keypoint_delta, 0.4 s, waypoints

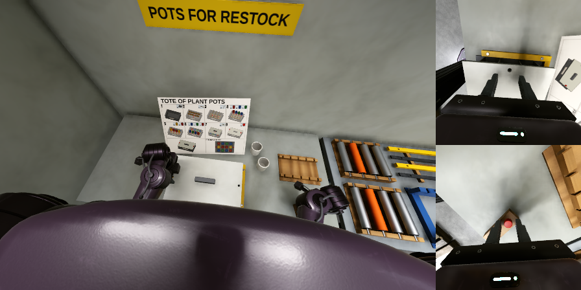R 365 715 99, 0 100 0, 61 0 79, 31. L -193 642 222, 0 100 0, 13 0 99, 45. Base. Camera 753, 0 86 50, 100 0 0

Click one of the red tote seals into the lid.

R500503500519501524481501475 L500500500 B500500500
